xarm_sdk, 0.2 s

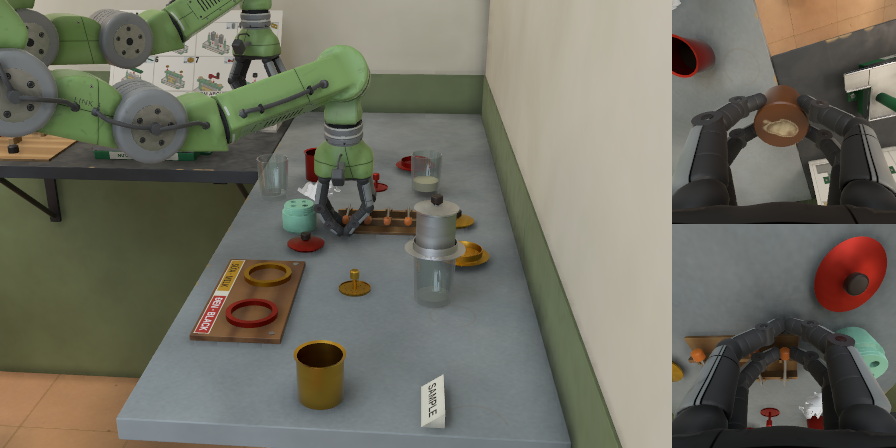R 579 -46 21, 6 13 -99, -92 39 0, 0, tips 19 -5 146, 18 7 146, -18 12 147, -18 -11 147. L 535 382 131, 0 -1 -100, -77 64 0, 30, tips 19 20 145, 18 -26 146, -18 -33 146, -18 28 146. Base. Camera 205 -1190 504, 28 89 -37, 95 -30 -1
right.set_servo_cartesian([579.3, -45.6, 20.7, 180.0, 8.3, -113.3])
right.set_gripper_position(0)
right.move_thumb(18.5, -5.4, 146.3)
right.move_index(18.4, 7.4, 146.0)
right.move_middle(-18.4, 12.3, 147.0)
right.move_ring(-18.4, -11.3, 146.8)
left.set_servo_cartesian([535.4, 382.3, 130.8, -179.9, -0.5, -129.9])
left.set_gripper_position(203)
left.move_thumb(18.7, 20.3, 145.5)
left.move_index(18.4, -25.8, 146.1)
left.move_middle(-18.4, -33.3, 145.5)
left.move_ring(-18.4, 27.6, 146.1)
base.move(0.0, 0.0, 0.0)

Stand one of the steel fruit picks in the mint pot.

right.set_servo_cartesian([579.6, -45.9, 25.9, 180.0, 8.2, -113.3])
right.move_thumb(18.7, -2.9, 145.3)
right.move_index(18.4, 3.5, 144.3)
right.move_middle(-18.4, 5.4, 144.8)
right.move_ring(-18.4, -4.2, 144.4)
left.set_servo_cartesian([535.2, 382.3, 130.9, -179.9, -0.5, -129.9])
left.set_gripper_position(101)
left.move_thumb(17.8, 3.7, 139.1)
left.move_index(20.4, 7.2, 132.1)
left.move_middle(-16.4, -1.3, 134.6)
left.move_ring(-16.4, -9.4, 130.1)
